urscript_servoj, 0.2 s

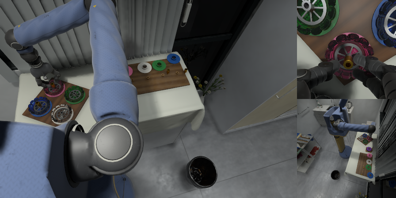R joints 97 1 -113 97 -67 0 73, 676 179 990, 7 0 -100, -38 92 -3, 24, tips 0 -24 177, 15 23 178, -15 23 178. Torso joints 859. Base. Camera -48 -267 1908, 50 -14 -86, -16 -99 7
servoj([1.6898, 0.0232, -1.9722, 1.6918, -1.1692, 0.0004, 1.2659])
rq_move(214)
set_thumb([0.000, -0.024, 0.177])
set_index([0.015, 0.023, 0.178])
set_middle([-0.015, 0.023, 0.178])
set_torso([0.859])
set_base([0.000, 0.000, 0.0000])

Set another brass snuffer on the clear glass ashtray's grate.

servoj([1.7373, 0.0493, -1.9460, 1.7293, -1.1912, 0.0374, 1.2761])
set_base([0.000, 0.000, 0.0001])
